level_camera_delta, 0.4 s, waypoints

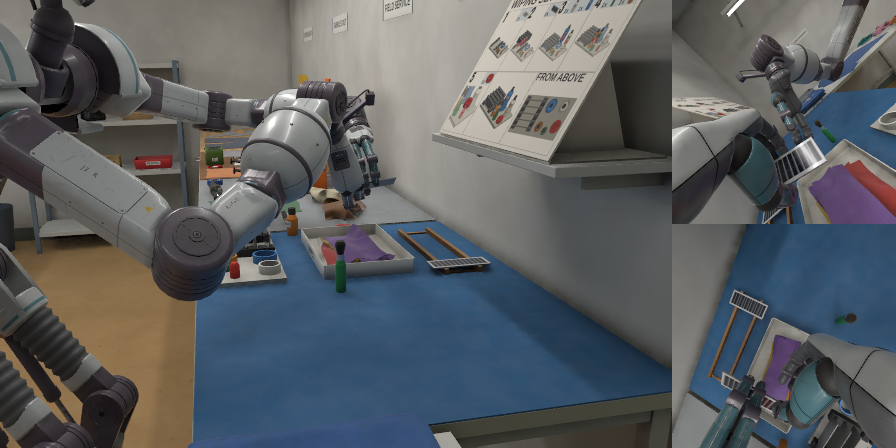R 27 259 1396, 5 43 90, 21 88 -43, 28, tips 21 34 153, 30 82 154, 6 82 155. L 70 273 1461, 22 87 -43, -5 45 89, 48, tips 22 -23 153, 30 -91 154, 6 -91 154. Base. Camera 455, 0 25 97, 100 2 0

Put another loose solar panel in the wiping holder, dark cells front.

R500515537499502502500t500501500i500500500m500500500 L500500500500500500485t500494499i500504499m500502499 B500500500
